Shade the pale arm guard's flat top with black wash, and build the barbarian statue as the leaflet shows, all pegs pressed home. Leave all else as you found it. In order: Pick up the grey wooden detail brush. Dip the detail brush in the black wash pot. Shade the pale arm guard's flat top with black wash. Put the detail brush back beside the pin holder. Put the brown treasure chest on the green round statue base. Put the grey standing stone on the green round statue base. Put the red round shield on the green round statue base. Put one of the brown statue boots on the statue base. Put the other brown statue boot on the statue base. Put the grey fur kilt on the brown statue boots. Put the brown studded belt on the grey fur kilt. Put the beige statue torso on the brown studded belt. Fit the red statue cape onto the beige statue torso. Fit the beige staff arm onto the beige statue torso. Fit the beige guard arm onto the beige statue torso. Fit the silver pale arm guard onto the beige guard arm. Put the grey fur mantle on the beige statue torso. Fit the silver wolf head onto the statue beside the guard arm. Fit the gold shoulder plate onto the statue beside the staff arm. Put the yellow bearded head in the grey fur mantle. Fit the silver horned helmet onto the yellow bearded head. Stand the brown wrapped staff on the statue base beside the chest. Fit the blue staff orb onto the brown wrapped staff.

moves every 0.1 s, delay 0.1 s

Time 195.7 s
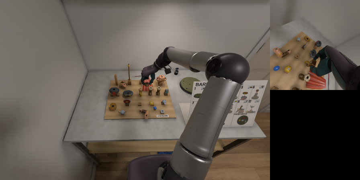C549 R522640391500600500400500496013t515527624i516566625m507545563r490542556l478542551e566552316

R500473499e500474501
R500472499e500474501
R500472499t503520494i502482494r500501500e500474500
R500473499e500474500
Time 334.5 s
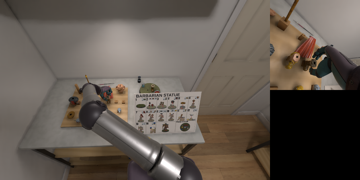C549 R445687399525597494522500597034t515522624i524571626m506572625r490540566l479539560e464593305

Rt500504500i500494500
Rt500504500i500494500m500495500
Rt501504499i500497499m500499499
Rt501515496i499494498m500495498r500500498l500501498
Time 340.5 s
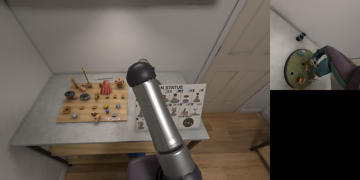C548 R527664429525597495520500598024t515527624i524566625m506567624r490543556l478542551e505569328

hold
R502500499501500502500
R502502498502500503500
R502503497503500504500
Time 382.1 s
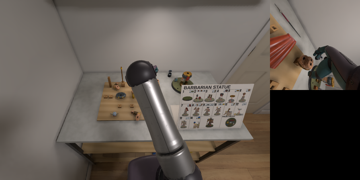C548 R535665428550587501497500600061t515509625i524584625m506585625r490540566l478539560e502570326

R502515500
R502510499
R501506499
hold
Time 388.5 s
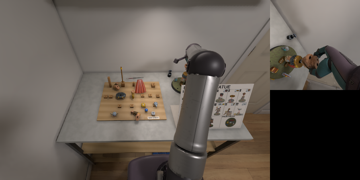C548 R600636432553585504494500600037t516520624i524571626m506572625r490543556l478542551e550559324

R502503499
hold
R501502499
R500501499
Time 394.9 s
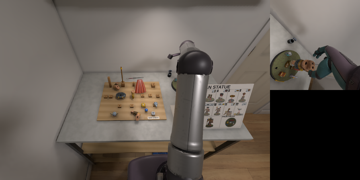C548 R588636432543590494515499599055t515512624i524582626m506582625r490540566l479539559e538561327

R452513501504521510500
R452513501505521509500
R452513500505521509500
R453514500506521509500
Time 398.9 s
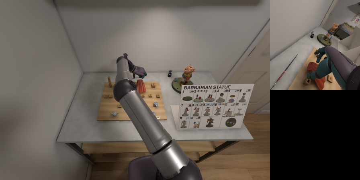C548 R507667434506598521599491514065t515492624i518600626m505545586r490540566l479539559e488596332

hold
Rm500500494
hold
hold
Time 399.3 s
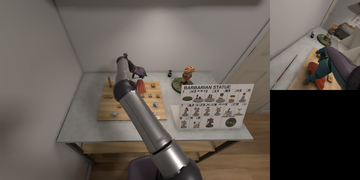C548 R507667434506598521599491514070t515488623i516601625m506543576r490540566l479539559e488596332

hold
hold
hold
hold
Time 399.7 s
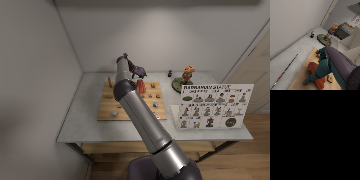C548 R507667434506598521599491514070t515488623i516601625m506544575r490540566l479539559e488596332

hold
hold
hold
hold
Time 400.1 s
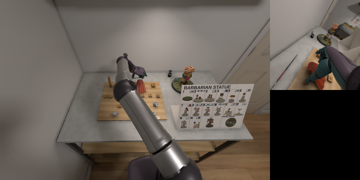C548 R507667434506598521599491514070t515488623i516601625m506544575r490540566l479539559e488596332

hold
hold
hold
hold
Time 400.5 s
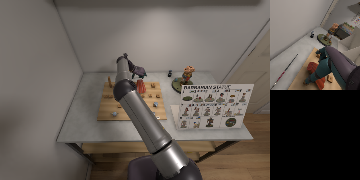C548 R507667434506598521599491514070t515488623i516601625m506544575r490540566l479539559e488596332

hold
hold
hold
hold
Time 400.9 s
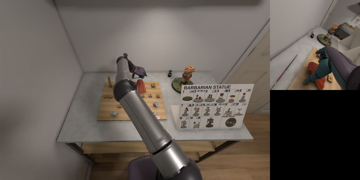C548 R507667434506598521599491514070t515488623i516601625m506544575r490540566l479539559e488596332

hold
hold
hold
hold
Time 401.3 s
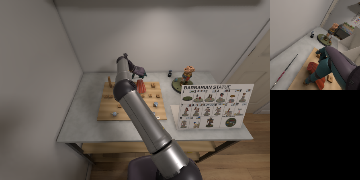C548 R507667434506598521599491514070t515488623i516601625m506544575r490540566l479539559e488596332

hold
hold
hold
Rt500513501i499493500
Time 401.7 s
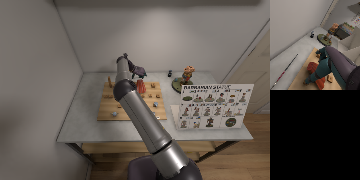C548 R507667434506598521599491514070t515488623i516601625m506544575r490540566l479539559e488596332

Rt500517501i499489500
Rt500515501
Rt500513500i500490499
Rt500512500i500488500
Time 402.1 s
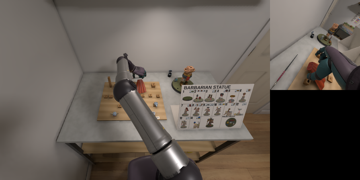C548 R507667434506598521599491514048t515504624i515590625m506544575r490540566l479539559e488596332

Rt500506500i500495500m500500499
Rt500501500i500498500
Rt500501500i500497500
Rt500511499i501486499m500500498r500500498l500500499
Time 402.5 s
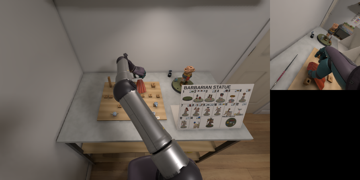C548 R507667434506598521599491514036t515512624i515582625m506544574r490540566l479539559e488596332

Rt500504500i500496500m500500501r500500501l500500501
Rt501509499i501491499m500500499r500500499l500500499
Rt500497501i500505501m500500501r500500501l500500501
R502500498500500501500t500497500
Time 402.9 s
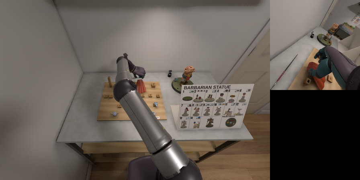C548 R507667434506598521599491514024t516519624i516573625m506544573r490540565l479539559e488596332

R502503498499500502500m500500501
R502508499498499503500
R503514499498499504500
R502519499498499505500
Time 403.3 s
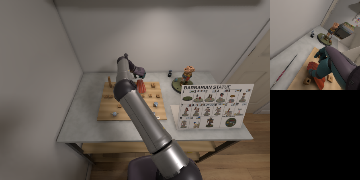C548 R507669434503598519599494514031t515515624i515578626m506544574r490540566l478539560e489596333

R502518499
R502515499499500502500
R501510499
R501506499
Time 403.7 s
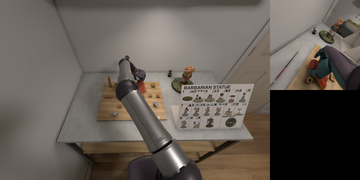C548 R508675434500598518599497515031t515515624i515578626m506544574r490540566l478539560e490598334

hold
hold
hold
R501500499
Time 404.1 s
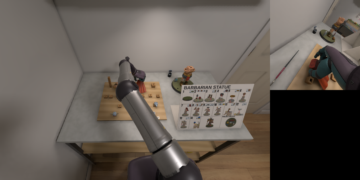C548 R508676434500598518599497515031t515515624i515578626m506544574r490540566l478539560e490598334

hold
R501501499
hold
hold
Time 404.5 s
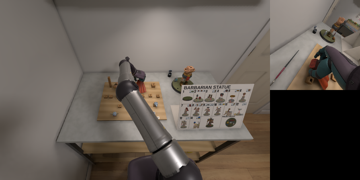C548 R508676434500598518599497515031t515515624i515578626m506544574r490540566l478539560e490599334

hold
Rt500505500i500494499
hold
Ri500495500
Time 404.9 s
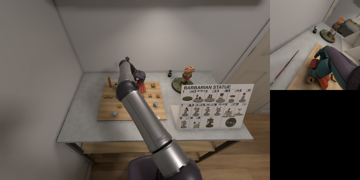C548 R508676434500598518599497515027t515517624i515576625m506544574r490540566l478539560e490599334

Rt500504500i500496500
Rt500499500
Rt500501500i500499500
Rt500505499i500495499m500500498r500501498l500500498
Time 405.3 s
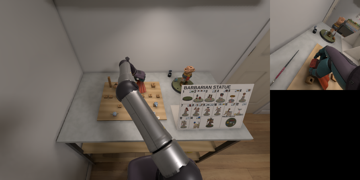C548 R508676434500598518599497515024t515519624i515572625m506544574r490540566l478539560e490599334

Ri500496499m500500497r500500497l501500497
Rt500506499i500495499m500500497
Rm500500497r500500497l501501497
Rm500500497r500500497
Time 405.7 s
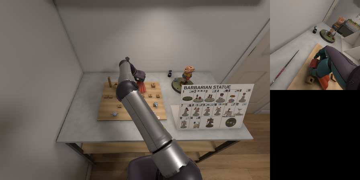C548 R508676434500598518599497515023t515520624i515572625m506544571r490540563l479539557e490599334

Rm500500497
Rm500500497r500501498l500501498
hold
hold
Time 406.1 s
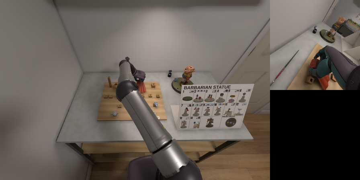C548 R508676434500598518599497515023t515520624i515572625m506544567r490541560l479541554e490599334

hold
hold
R501496499
R501493499
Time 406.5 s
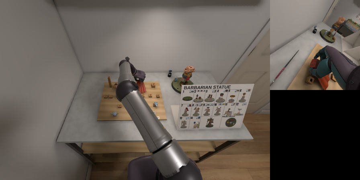C548 R508676434500598518599497515022t515520624i515572625m506544567r490541560l479541554e490599334

R501489498499500500500
R501487497498500500500
R501484496497500500500
R502483495496500500500
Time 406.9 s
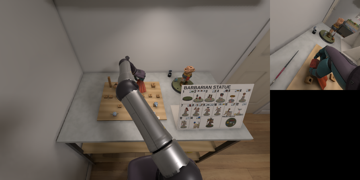C548 R508673434500599516599497515022t515520624i515572625m506544567r490541560l479541554e491597334

R502483495496500499500
R502483495495500499500
R501483496495500499500
R502483496495500500500
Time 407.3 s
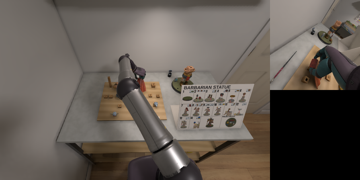C548 R508667432501599511599497515022t515520624i515572625m506544567r490541560l479541554e492595334

R502483495496500500500
R502483495496500500500
R501483495496500499500
R502484495495500499500
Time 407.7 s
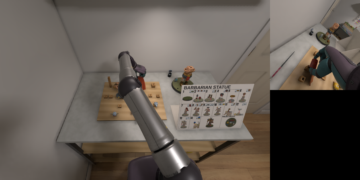C549 R508662431502600506599498515022t515520624i515572625m506544567r490541560l479541554e494593334

R502483495495500500500
R502483495495500500500
R502483495496500500500
R502484495496500499500
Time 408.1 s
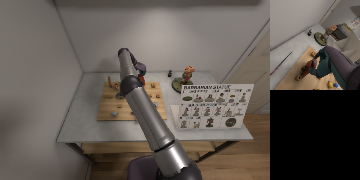C549 R508656429502600500599498515022t515521624i515572625m506544567r490541560l479541554e496593335

R502483495496500499500
R502483495496500500500
R501483495496501500500
R502483495495501500500
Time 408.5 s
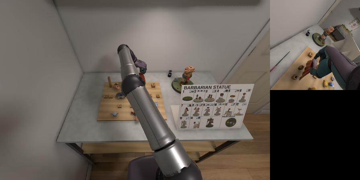C548 R509652428503600496599498515022t515521624i515572625m506544567r490541560l479541554e497592336

R502484495495500499500
R502485495496500500500
R501488496497500500500
R501491497498500500500
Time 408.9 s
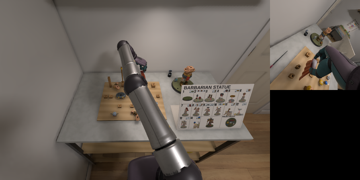C549 R509646426503600491599498515022t515521624i515572625m506544567r490541560l479541554e499593337

hold
hold
hold
R502499498500498500500t500506499i501493499
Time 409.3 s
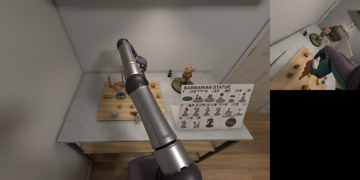C549 R509645426504599490599498515022t515521624i515572625m506544567r490541560l479541554e500594338

R502499498500495500500t500511498i501489498m500501499r499501498
R502498499500490500500t501512498i502488498m500501498l500500499
R503498499500485500500t501513498m500500497r500501498l500501498
R503498500500481500500i502488498m500500497r500501498
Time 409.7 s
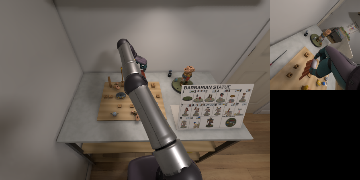C549 R509645427505599490597498524021t515521624i516571625m506545565r490542558l478541553e498589335

R503499500500478500500r500501498
R503499500500476500500i501487497m500501499l500500499
R503499500500475501500
R503499500500475501500
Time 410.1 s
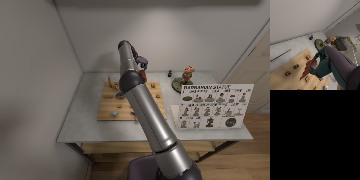C548 R510645427507599491587499549021t515522624i516571625m506545563r490543556l478542551e495579328

R504499500500475500500
R503499500500475500500
R503499500500475500500
R503498500500475500500
